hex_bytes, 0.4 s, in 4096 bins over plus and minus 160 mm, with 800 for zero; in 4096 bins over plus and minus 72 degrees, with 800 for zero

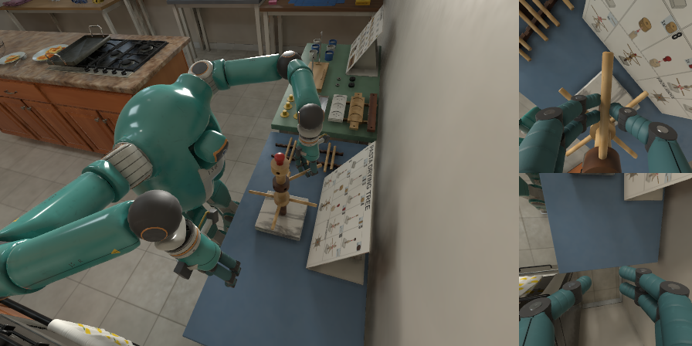R -137 523 163, 17 98 -5, 93 -18 -31, 34, tips 0 -26 146, 12 25 146, -12 25 147. L 98 671 548, -1 100 -1, 45 -1 -89, 7, tips 0 12 145, 12 -12 146, -12 -12 146. Base. Camera 902, -8 77 63, 100 10 0

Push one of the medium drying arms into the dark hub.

800800800800800800BC78008008008008008008008008007ED8057FC800800800FFF800800800800800800800800800800800800
